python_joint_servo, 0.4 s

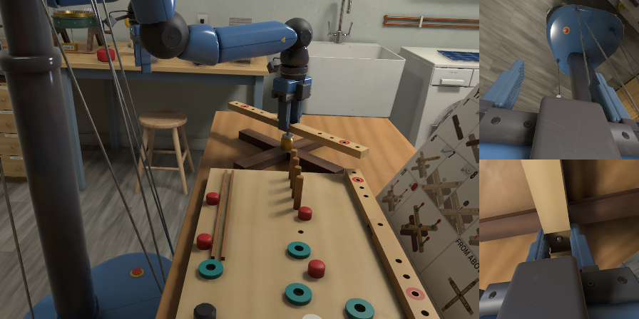R joints -4 4 91 0 -94 76, 459 -188 91, 0 0 -100, -95 -32 0, 32. L joints -7 -46 141 0 -96 7, 165 205 176, 0 0 -100, 0 -100 0, 94. Torso joints 840. Base. Camera -48 -1035 438, 36 83 -42, 92 -39 3
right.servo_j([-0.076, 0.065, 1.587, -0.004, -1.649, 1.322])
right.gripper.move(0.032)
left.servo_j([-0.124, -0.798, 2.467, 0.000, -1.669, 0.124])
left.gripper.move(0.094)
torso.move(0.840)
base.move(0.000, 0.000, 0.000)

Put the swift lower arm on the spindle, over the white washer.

right.servo_j([-0.074, 0.065, 1.571, -0.003, -1.632, 1.320])
right.gripper.move(0.000)
left.servo_j([-0.126, -0.799, 2.467, 0.000, -1.668, 0.126])
